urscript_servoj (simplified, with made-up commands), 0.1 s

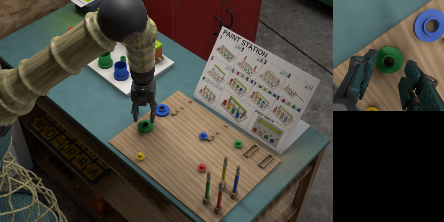R joints 141 31 10 127 -68 -32 8, 576 -291 82, 0 0 -100, 69 -72 0, 46. Torso joints 618. Base. Camera -153 -1259 1407, 44 51 -73, 76 -65 0
servoj([2.4558, 0.5334, 0.1683, 2.2104, -1.1846, -0.5608, 0.1383])
rq_move(151)
set_torso([0.618])
set_base([0.000, 0.000, 0.0000])

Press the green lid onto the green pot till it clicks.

servoj([2.4210, 0.5138, 0.1574, 2.2022, -1.2080, -0.5235, 0.1599])
set_base([0.000, 0.000, -0.0001])
